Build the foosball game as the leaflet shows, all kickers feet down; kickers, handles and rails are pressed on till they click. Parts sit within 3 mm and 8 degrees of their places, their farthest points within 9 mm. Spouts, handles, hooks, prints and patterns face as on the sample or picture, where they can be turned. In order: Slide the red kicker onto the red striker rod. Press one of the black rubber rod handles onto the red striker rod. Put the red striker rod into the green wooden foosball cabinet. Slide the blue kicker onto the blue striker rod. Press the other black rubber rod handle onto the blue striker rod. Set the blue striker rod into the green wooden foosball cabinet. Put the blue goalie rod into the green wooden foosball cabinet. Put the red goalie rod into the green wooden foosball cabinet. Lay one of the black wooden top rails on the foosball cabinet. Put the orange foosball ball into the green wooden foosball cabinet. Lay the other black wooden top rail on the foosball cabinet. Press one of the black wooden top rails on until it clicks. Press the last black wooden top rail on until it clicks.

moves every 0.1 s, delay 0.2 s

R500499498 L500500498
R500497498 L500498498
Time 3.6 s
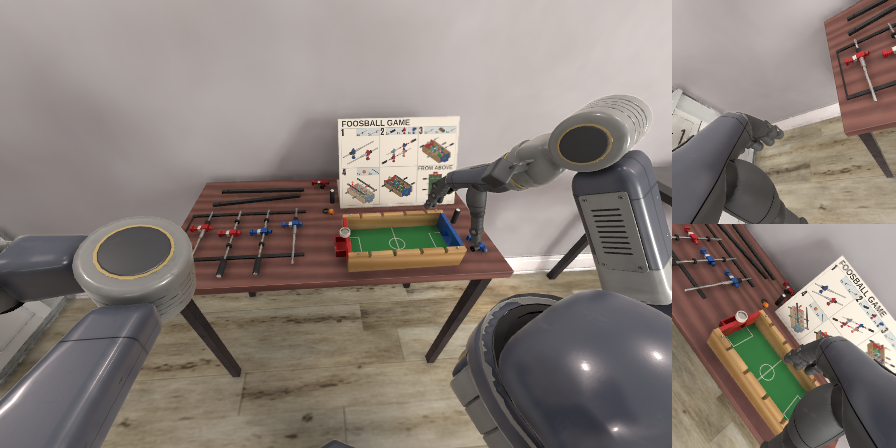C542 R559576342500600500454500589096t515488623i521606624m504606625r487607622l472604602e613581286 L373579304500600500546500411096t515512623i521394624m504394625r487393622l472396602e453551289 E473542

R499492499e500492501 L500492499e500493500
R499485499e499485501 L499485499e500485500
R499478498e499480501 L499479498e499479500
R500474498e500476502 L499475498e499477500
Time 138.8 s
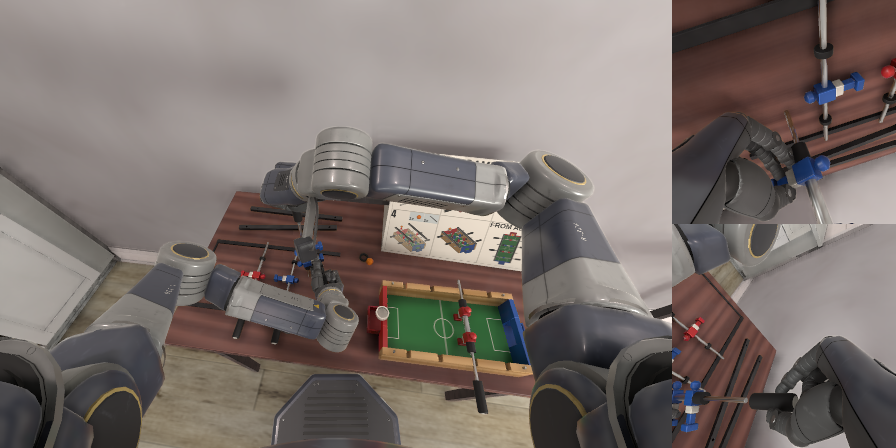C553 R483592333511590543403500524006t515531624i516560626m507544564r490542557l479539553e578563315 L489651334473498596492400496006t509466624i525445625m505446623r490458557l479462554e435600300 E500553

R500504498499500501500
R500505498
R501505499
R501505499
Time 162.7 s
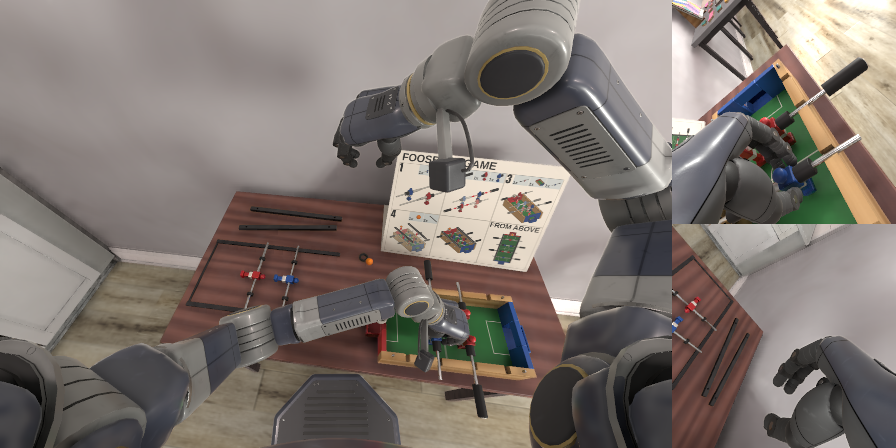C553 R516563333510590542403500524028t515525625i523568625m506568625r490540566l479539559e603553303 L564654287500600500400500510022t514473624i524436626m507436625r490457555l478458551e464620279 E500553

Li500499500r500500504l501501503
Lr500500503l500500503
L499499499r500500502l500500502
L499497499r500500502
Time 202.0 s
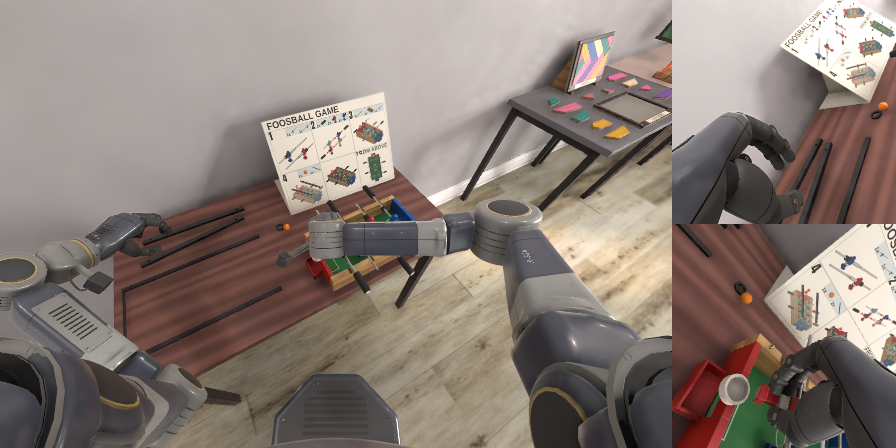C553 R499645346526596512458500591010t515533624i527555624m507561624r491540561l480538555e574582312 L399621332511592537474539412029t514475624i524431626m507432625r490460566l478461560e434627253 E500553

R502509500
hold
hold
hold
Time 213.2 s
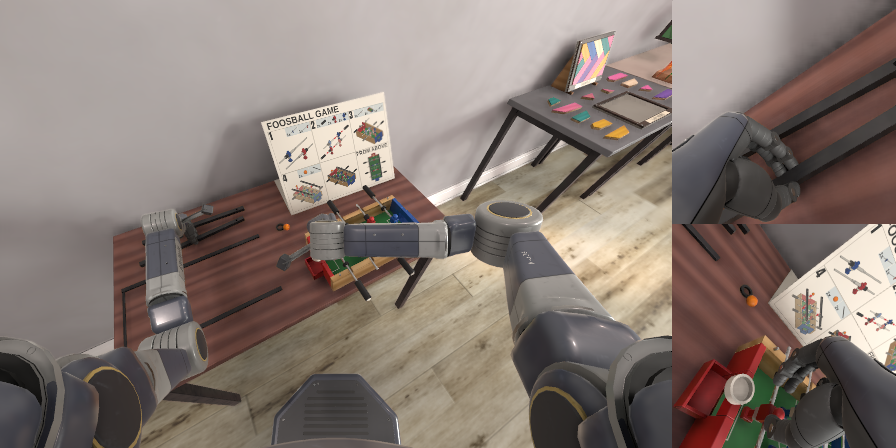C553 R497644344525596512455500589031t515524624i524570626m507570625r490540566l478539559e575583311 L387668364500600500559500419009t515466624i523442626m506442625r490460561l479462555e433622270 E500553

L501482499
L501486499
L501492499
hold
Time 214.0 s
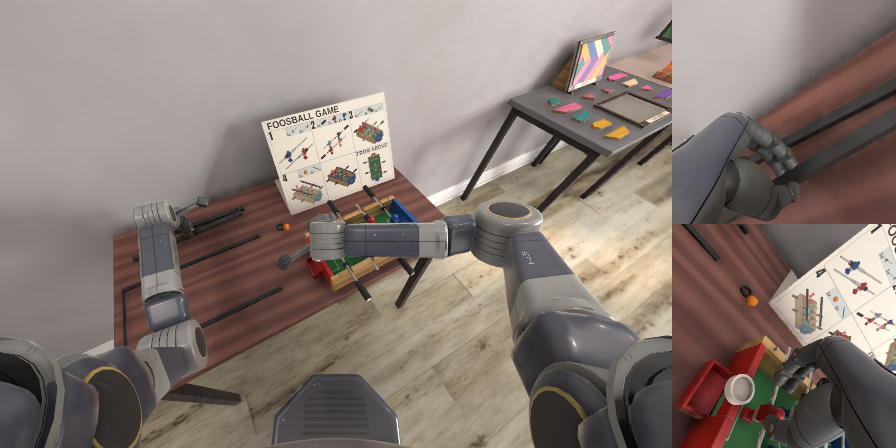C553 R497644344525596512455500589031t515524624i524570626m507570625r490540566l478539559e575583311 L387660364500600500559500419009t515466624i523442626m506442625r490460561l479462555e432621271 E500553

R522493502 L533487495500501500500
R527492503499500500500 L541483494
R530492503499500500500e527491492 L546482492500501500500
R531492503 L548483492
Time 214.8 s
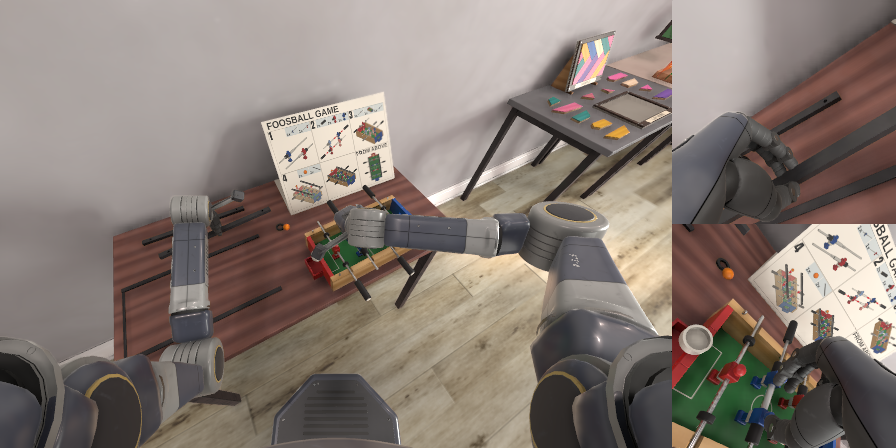C553 R516639348524596511455501589031t515524624i524570626m507570625r490540566l478539559e593578305 L417649360500600501558501418009t515466624i523442626m506442625r490460561l479462555e441626265 E500553

R531497502e523491484 L549488492500501499500
R531498502 L549489492
R532499501 L549490492e504498508
R532500500499501499500 L549490492499501500500
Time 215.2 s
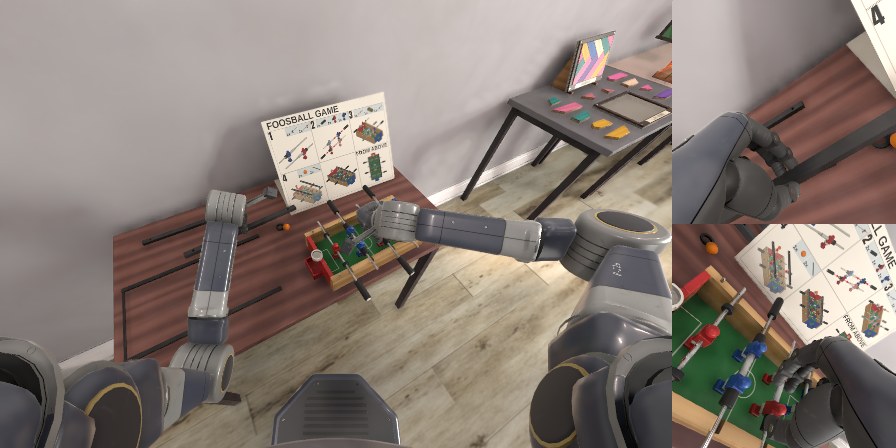C553 R530638349524596511455501589031t515524624i524570626m507570625r490540566l478539559e605574298 L439643357500600501556501417009t515466624i523442626m506442625r490460561l479462555e445626264 E500553

R532501500 L548491492
R531502499 L549492493500501499500
R531503499e517490480 L549494492
R531503499e515489481 L549495492500501500500
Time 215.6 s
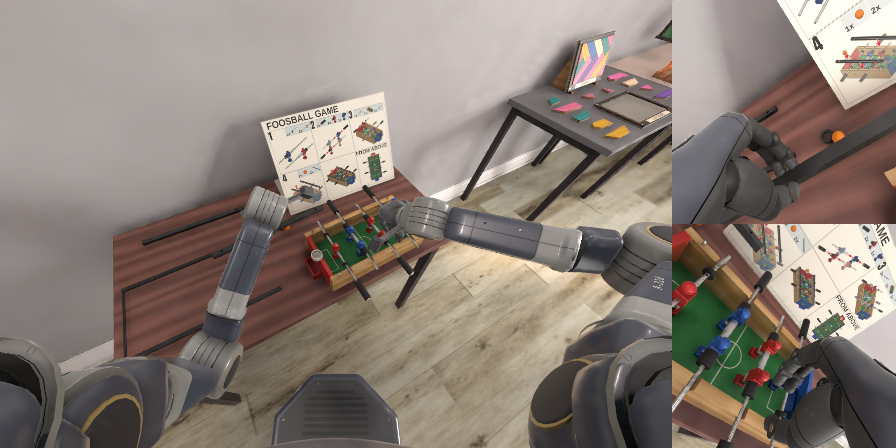C553 R545638350525596509456503590031t515524624i524570626m507570625r490540566l478539559e614572289 L460639354500600500556501417009t515466624i523442626m506442625r490460561l479462555e448625268 E500553

R531504498 L549496492
R531504497 L550497492
R531504497 L549498491500501499500
R531504497 L549499491
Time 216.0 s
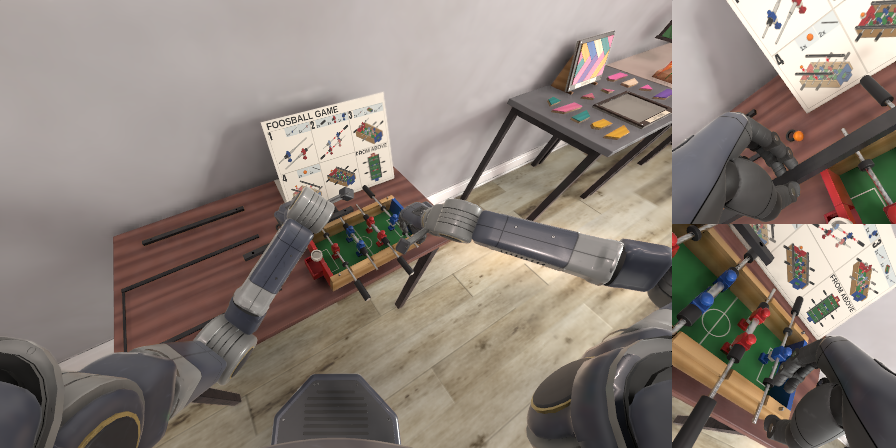C553 R558640350525596509456503590031t515524624i524570626m507570625r490540566l478539559e621568280 L483637351500600501555501416009t515466624i523442626m506442625r490460561l479462555e453623274 E500553

R530504496 L549500492
R530504496e508490483 L549502492500501500500
R530504496e507487485 L549503492
R531503495501500500500e506488484 L548503492500501499500
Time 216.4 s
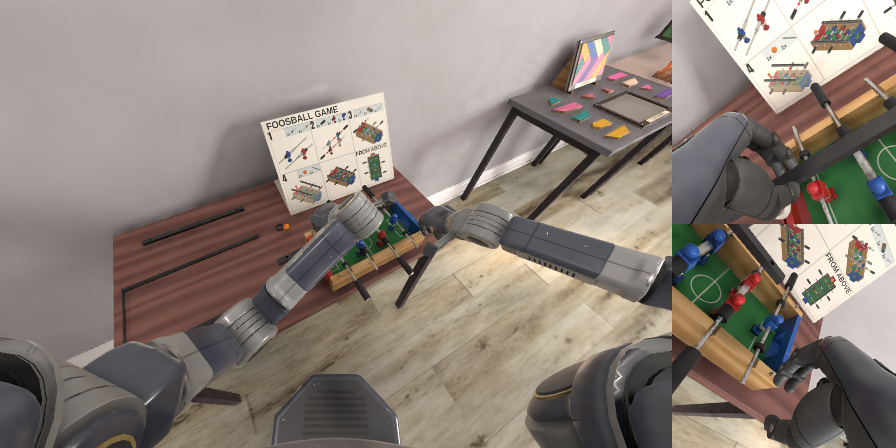C553 R572642349525596509456503590031t515524624i524570626m507570625r490540566l478539559e626566270 L505637348500600501554500416009t515466624i523442626m506442625r490460561l479462555e463619281 E500553

R531502495e505488485 L546505492
R530502495e504484489 L539508493500501499500
R530501495501500500500 L531511494
R527500495 L520513496
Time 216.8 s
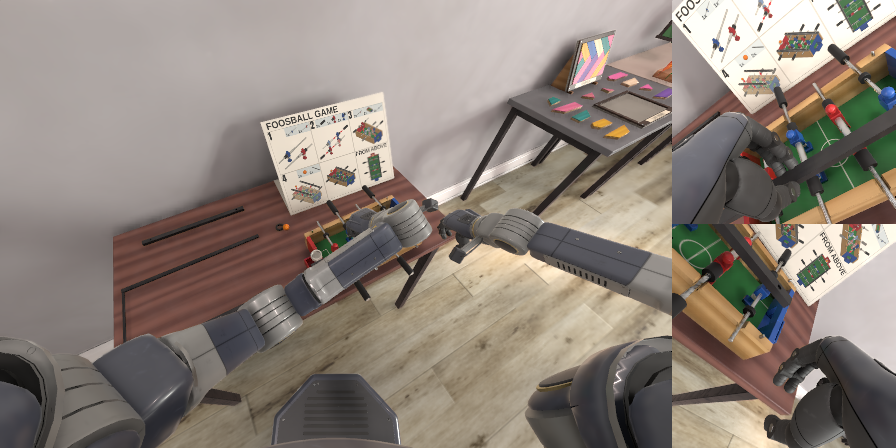C553 R586644348525596510456502590031t515524624i524570626m507570625r490540566l478539559e629560262 L527639345500600501553500415009t515466624i523442626m506442625r490460561l479462555e475612284 E500553

R522500496501499500500 L510513497
R515500497 L503511499
R509499498 L499508499
R504499498
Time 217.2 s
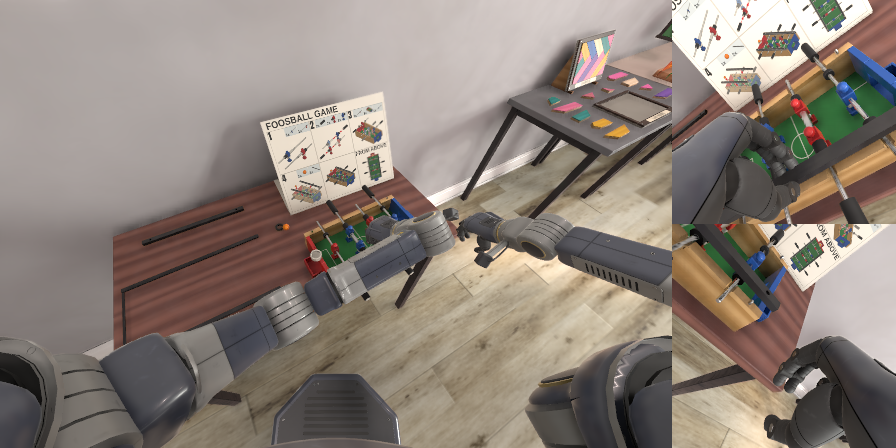C553 R599644346524596512455501589031t515524624i524570626m507570625r490540566l478539559e630553259 L537644344501600501553500415009t515466624i523442626m506442625r490460561l479462555e482609284 E500553

hold
R499499499 L499499499
hold
hold
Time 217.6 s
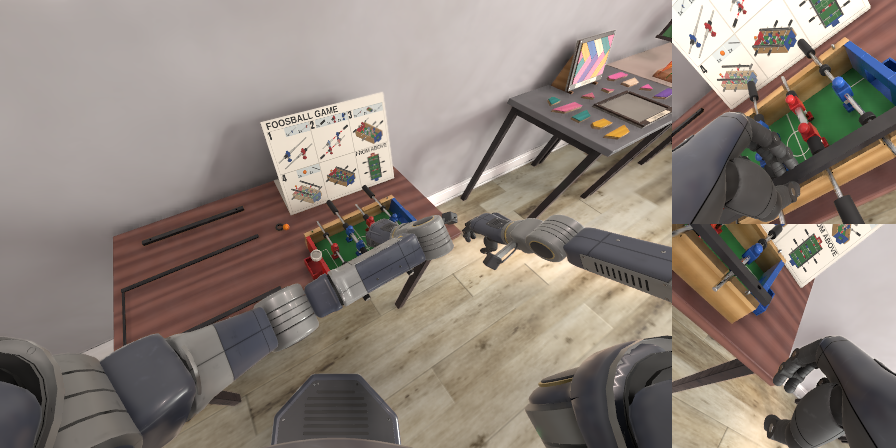C553 R602644346524596512455500589031t515524624i524570626m507570625r490540566l478539559e630551259 L537647344501600501553500415009t515466624i523442626m506442625r490460561l479462555e482610284 E500553

hold
R497499499 L498499499
R496500499 L497499499
hold
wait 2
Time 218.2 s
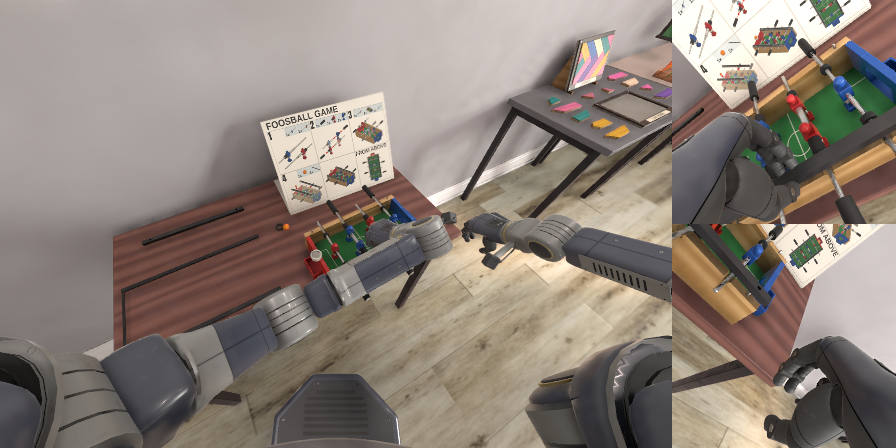C553 R601644346524596512455500589031t515524624i524570626m507570625r490540566l478539559e630551259 L537647344501600501553500415009t515466624i523442626m506442625r490460561l479462555e481610284 E500553

L499500500
L498501500
L498502500501501500500
L498503499
L498505499
L499505499
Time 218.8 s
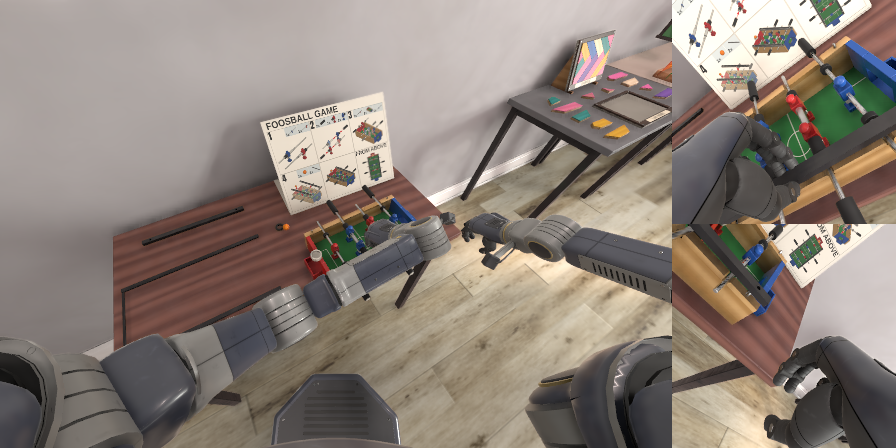C553 R601644346524596512455500589031t515524624i524570626m507570625r490540566l478539559e630552259 L536648344501600501552500415009t515466624i523442626m506442625r490460561l479462555e481610284 E500553

L499504499
L499503499
L499502499
R499499499
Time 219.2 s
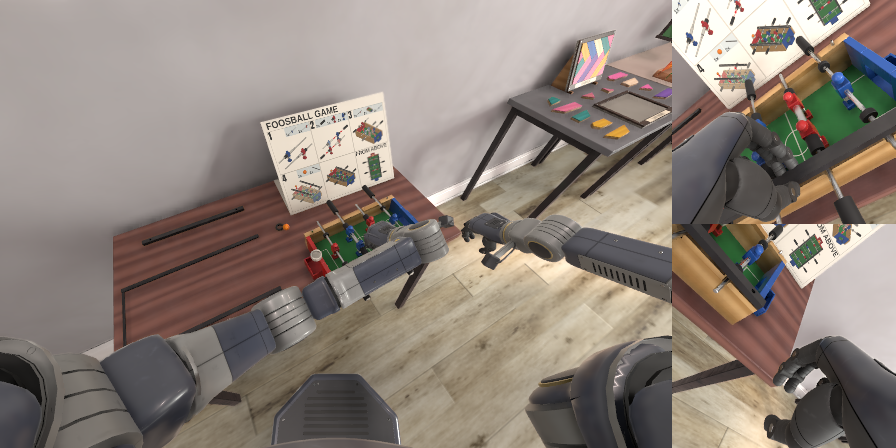C553 R601644346524596512455500589031t515524624i524570626m507570625r490540566l478539559e630552259 L536650344501600501552501414009t515466624i523442626m506442625r490460561l479462555e480611283 E500553

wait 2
L499500499
L499499499
L499497499
L499494499
L499493499
L499495499
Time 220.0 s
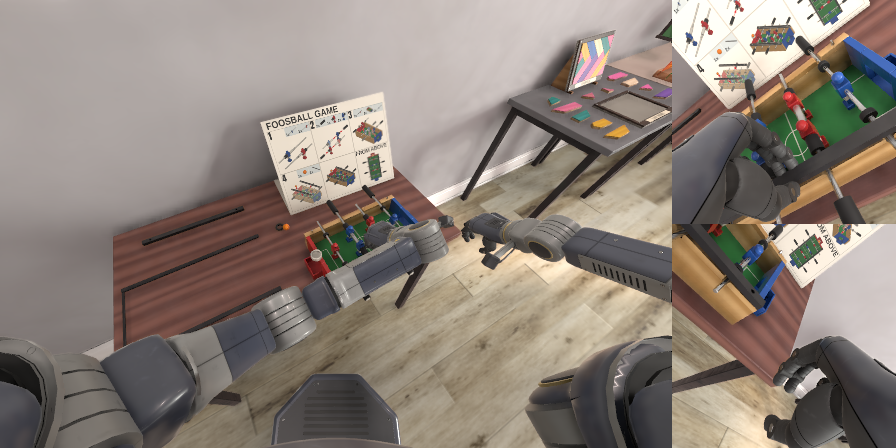C553 R601644346524596512455500589031t515524624i524570626m507570625r490540566l478539559e630551259 L536649344501600501552501414009t515466624i523442626m506442625r490460561l479462555e481611283 E500553

hold
hold
hold
L499500498
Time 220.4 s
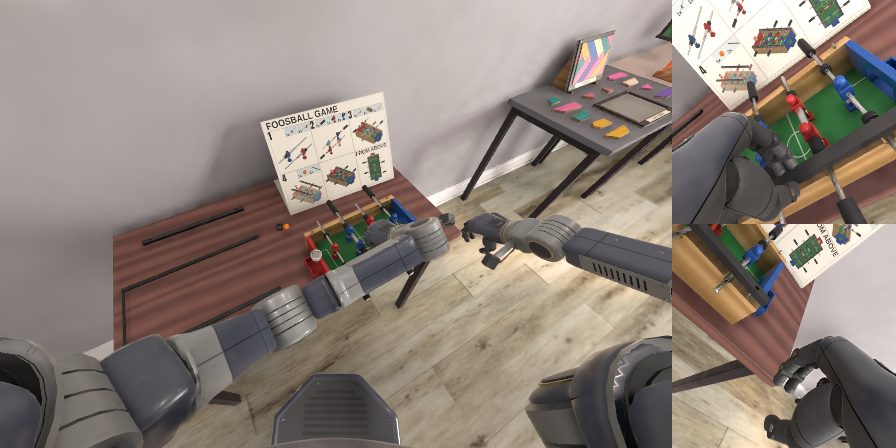C553 R601644346524596512455500589031t515524624i524570626m507570625r490540566l478539559e630551259 L536648344501600501552501414009t515466624i523442626m506442625r490460561l479462555e481611284 E500553

L499501498
L500503498
L500505498
L499504498
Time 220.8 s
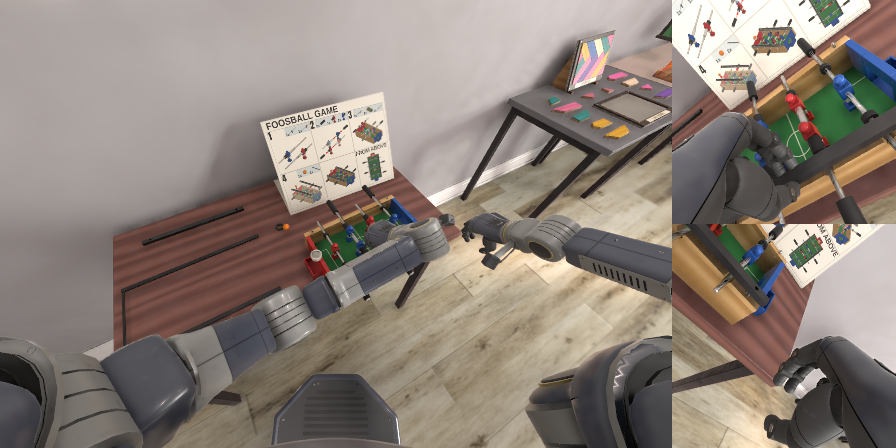C553 R601644346524596512455500589031t515524624i524570626m507570625r490540566l478539559e630551259 L536648344501600501552501414009t515466624i523442626m506442625r490460561l479462555e481611283 E500553

L499503499
hold
L499500499
L499499499500499499500
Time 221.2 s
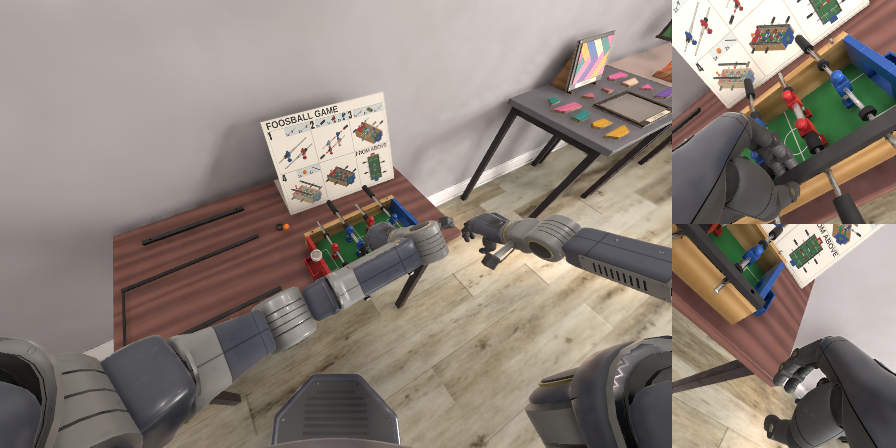C553 R601644346524596512455500589031t515524624i524570626m507570625r490540566l478539559e630551259 L536650344501600501552501414009t515466624i523442626m506442625r490460561l479462555e481611283 E500553

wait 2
Lt503479492i498510496m499510495l500501500
Lt501493498i499503499m500503499l500501500
Lt500501500i500499500m500499500l500499500
Lt500502500i500498500m500498500l500499500
Lt500503500i500497500m500497500
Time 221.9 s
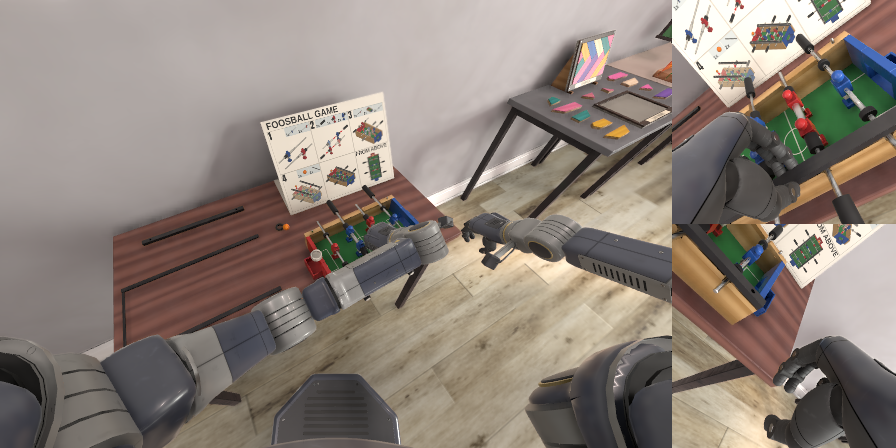C553 R601644346524596512455500589031t515524624i524570626m507570625r490540566l478539559e630551259 L536650344501600501552500415010t515467624i523442626m506441625r490460561l479462555e481611283 E500553

Lt500504500i500496500m500496500
Lt500505500i500494500m500495500r500500502l501500502
Lt501502500r500499503l500499503
Lr500499503
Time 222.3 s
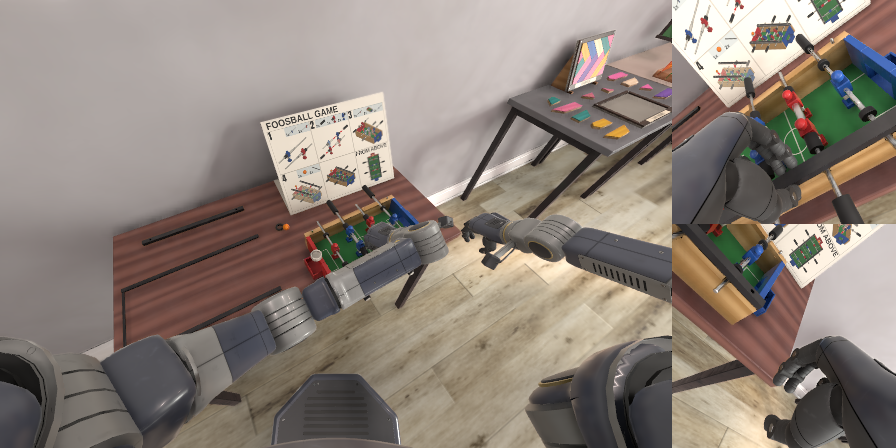C553 R601644346524596512455500589031t515524624i524570626m507570625r490540566l478539559e630551259 L536650344501600501552500415017t514470624i523439626m506438625r490460561l479461555e481611283 E500553

Lr500500502l500500503
L499500499i501500499r500500502
hold
hold
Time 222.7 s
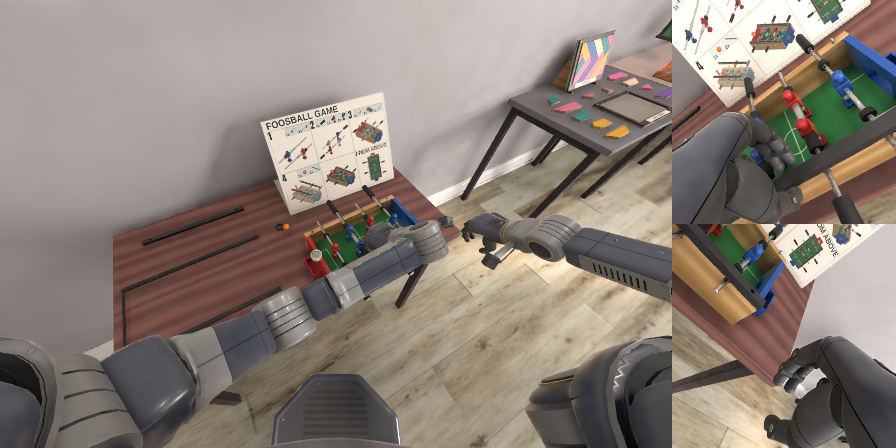C553 R601644346524596512455500589031t515524624i524570626m507570625r490540566l478539559e630551259 L536650344501600501552500415023t515472624i523434626m506434625r490459564l478461558e481611283 E500553

Lr500500501
hold
Lt500505500i500495500m500495500
L499497499m500494500
L499494499
L499489499t500502500m500498500
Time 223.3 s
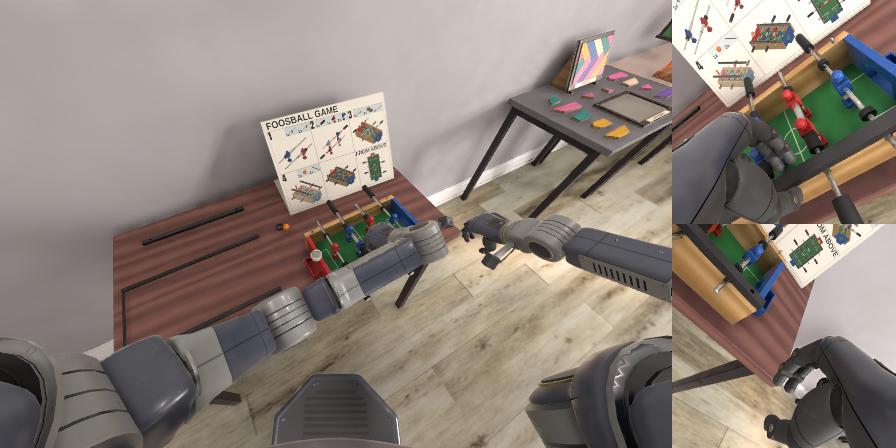C553 R601644346524596512455500589031t515524624i524570626m507570625r490540566l478539559e630551259 L536650344501600501552500415025t515473624i524433625m506433625r490459566l479461559e481611283 E500553

L498484499
L495479500501501500500
L490476502500502500500e494497508
L481478507500504500500
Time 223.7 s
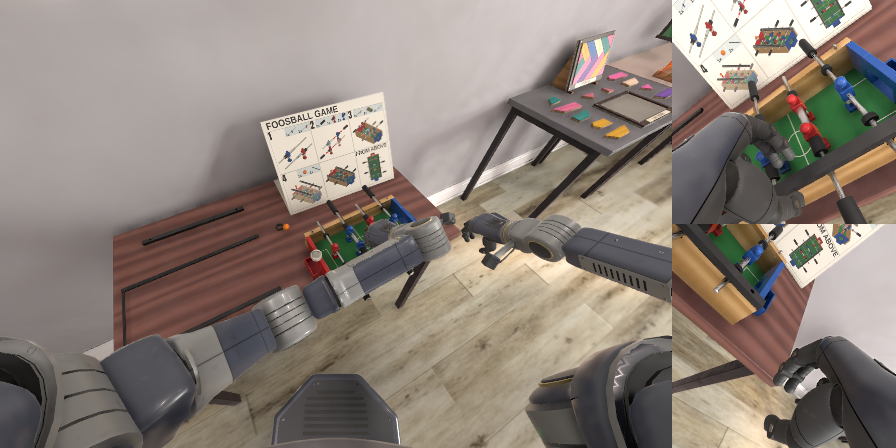C553 R601644346524596512455500589031t515524624i524570626m507570625r490540566l478539559e630551259 L536646344502600501552500415033t515477624i524429625m506429625r490459566l479461559e481610284 E500553

L472482512500506501500
L463488515500508501500
L456493518500509500500
L453498519500510500500
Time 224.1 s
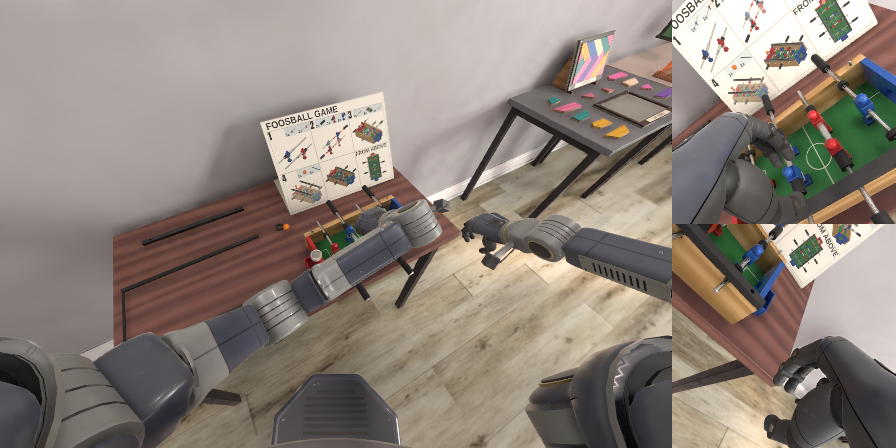C553 R601644346524596512455500589031t515524624i524570626m507570625r490540566l478539559e630552259 L528637347501600501547501412033t515477624i524429625m506429625r490459566l479461559e475611286 E500553

L453502519500510500500
L453506519500510501500
L453509520500509501500
L454512519500509500500
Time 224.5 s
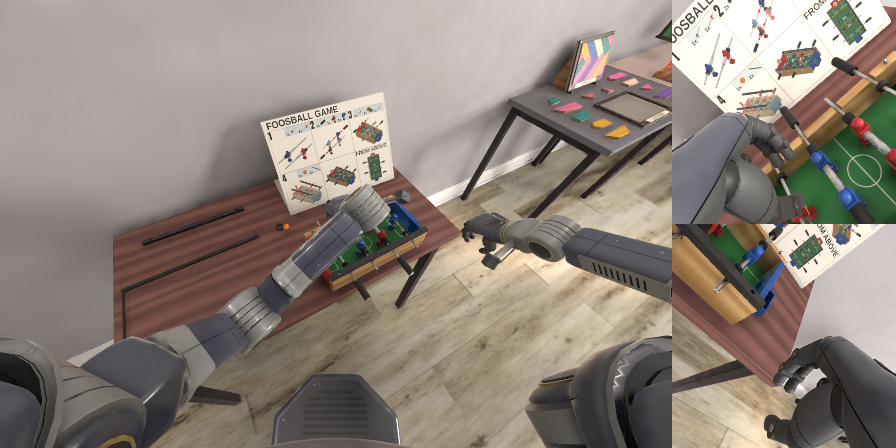C553 R601644346524596512455500589031t515524624i524570626m507570625r490540566l478539559e630551259 L509636355501600501534500406033t515477624i524429625m506429625r490459566l479461559e462617284 E500553

L455515519500510500500
L456518518500510500500
L457521518500509500500
L458524517501508501500
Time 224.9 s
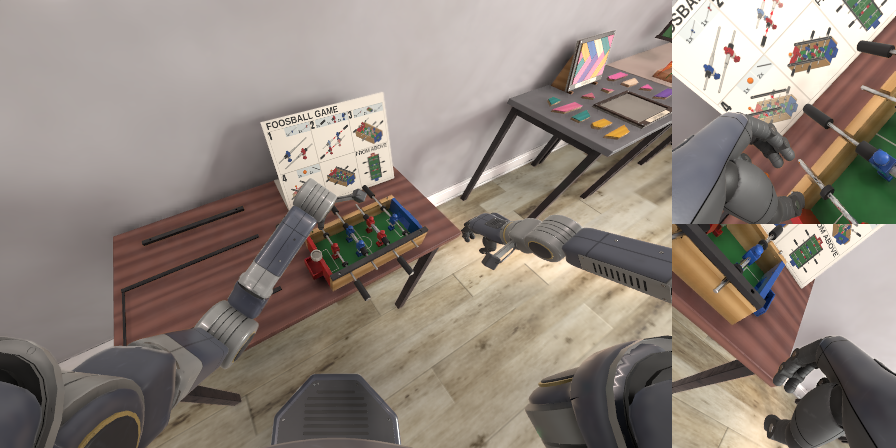C553 R601644346524596512455500589031t515524624i524570626m507570625r490540566l478539559e630551259 L489641364501600500519500402033t515477624i524429625m506429625r490459566l479461559e451621279 E500553

L460526516501508501500e484501496
L465524515500507500500
L470520512500506500500
L479515508501505500500
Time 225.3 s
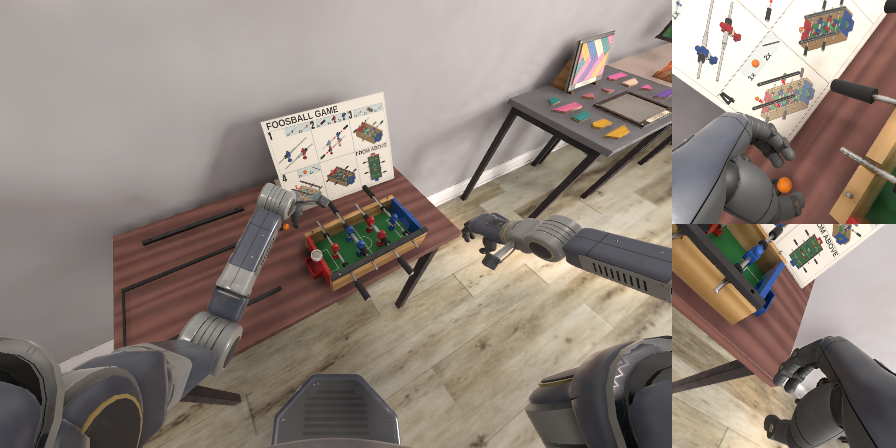C553 R601644346524596512455500589031t515524624i524570626m507570625r490540566l478539559e630551259 L471652372500600500506500400033t515477624i524429625m506429625r490459566l479461559e444622275 E500553

L487509504501503500500
L493504501500501500500
hold
hold
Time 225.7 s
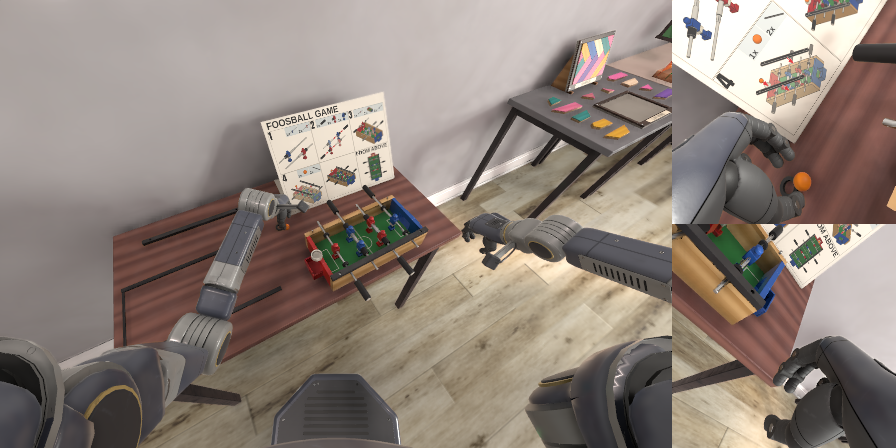C553 R601644346524596512455500589031t515524624i524570626m507570625r490540566l478539559e630551258 L461659376500600500498500400033t515477624i524429625m506429625r490459566l479461559e441622275 E500553

hold
L500504499
L500509499
L500514499
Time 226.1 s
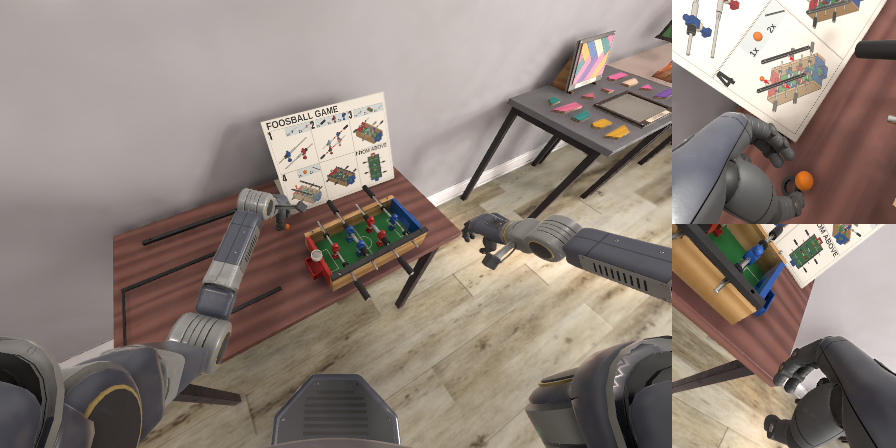C553 R601644346524596512455500589031t515524624i524570626m507570625r490540566l478539559e630551258 L460659377500600500498500400033t515477624i524429625m506429625r490459566l479461559e441622275 E500553

L500515499
L500513499
L500509499
hold
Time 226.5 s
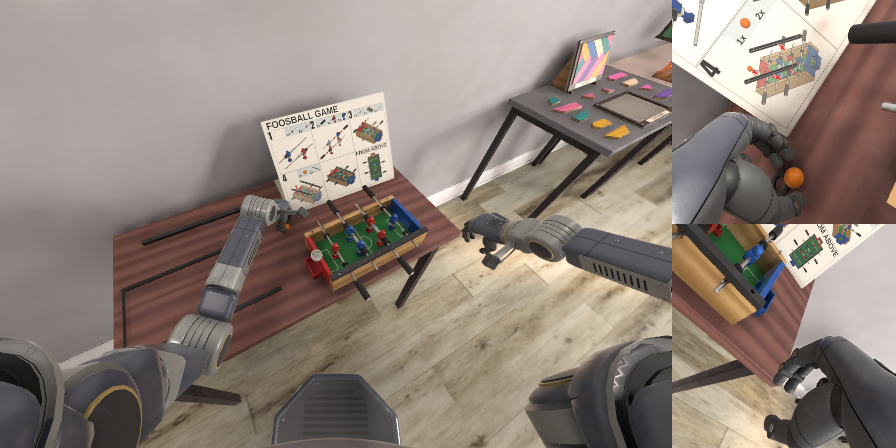C553 R601644346524596512455500589031t515524624i524570626m507570625r490540566l478539559e630551258 L461666377500600500498500400033t515477624i524429625m506429625r490459566l479461559e442622274 E500553

hold
hold
L499500499t500495500i500504500m500505500
hold
Lt500495500m500505500
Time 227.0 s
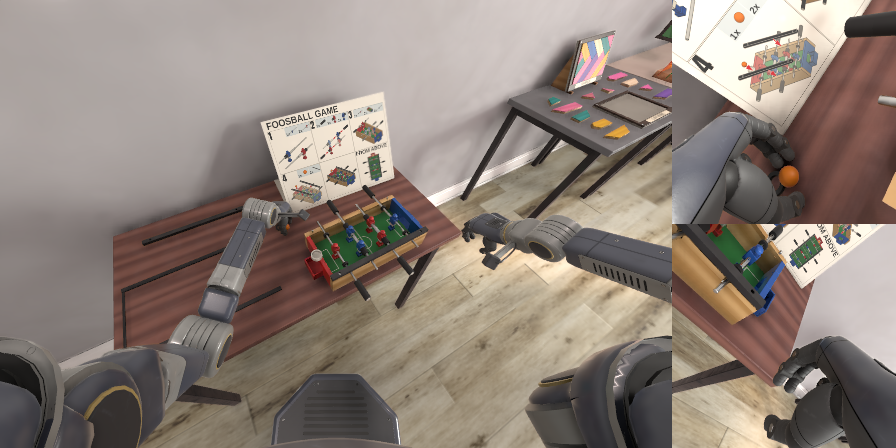C553 R601644346524596512455500589031t515524624i524570626m507570625r490540566l478539559e630551258 L461667377500600500498500400033t515477624i524429625m506429625r490459566l479461559e442622274 E500553

Lt500496500i500504500m500505500
Lt500496500i500504500m500505500
Lt500496500i500504500m500505500
Lt500496500i500504500m500501499
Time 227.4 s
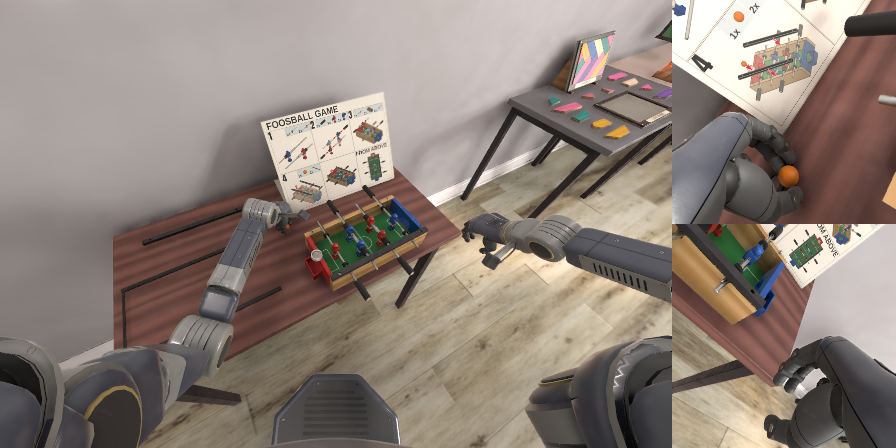C553 R601644346524596512455500589031t515524624i524570626m507570625r490540566l478539559e630551258 L461668377500600500498500400021t515471624i524434625m506435626r490459566l479461559e442622274 E500553

Lt500501500i500504500m500500499
Lt500498499i499500500m500503499
Lt501493498i499501499m500505499r500500499l500499499
Lt501488497i499503499m500507498r500500497l501500497
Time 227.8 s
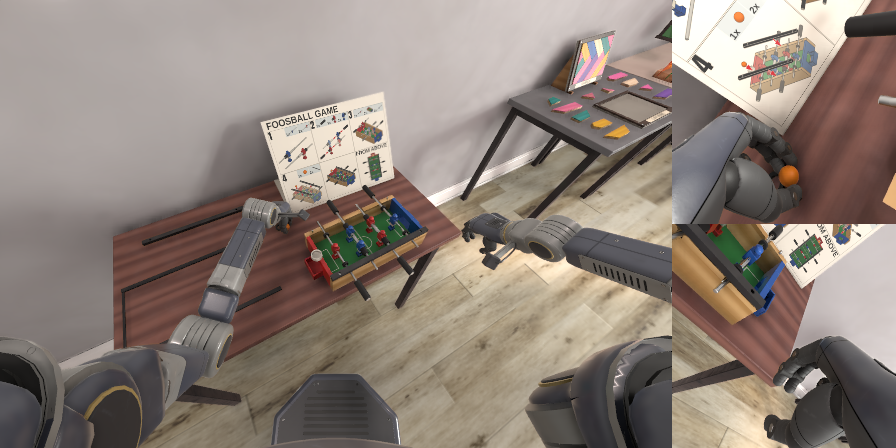C553 R601644346524596512455500589031t515524624i524570626m507570625r490540566l478539559e630551258 L461667377500600500498500400019t515471625i524438626m506436625r490459566l479461559e442622274 E500553

Lt501488497i499505499
Lt501490497m499507497r500500497l501499497
Lt500494498i499504499m499505498r500500497l501499497
hold
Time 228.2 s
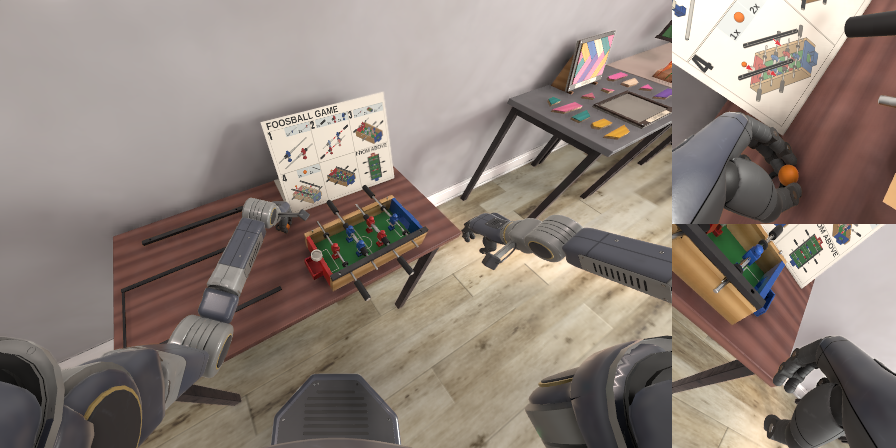C553 R601644346524596512455500589031t515524624i524570626m507570625r490540566l478539559e630551258 L461667377500600500498500400016t515468624i524437625m507437626r490460563l479461557e442622274 E500553

Lt500493498m500506498r500500497l500500498
Lr500500497l500500498
hold
Lr500499497l500499498
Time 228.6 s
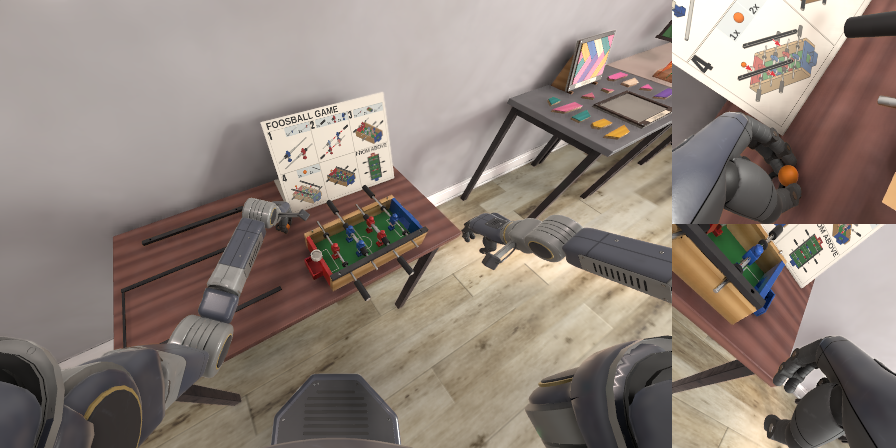C553 R601644346524596512455500589031t515524624i524570626m507570625r490540566l478539559e630551258 L461667377500600500498500400016t515469624i523437625m506437625r490460560l479460554e442622274 E500553

hold
hold
L499497499
L499494499r499499499l500499499
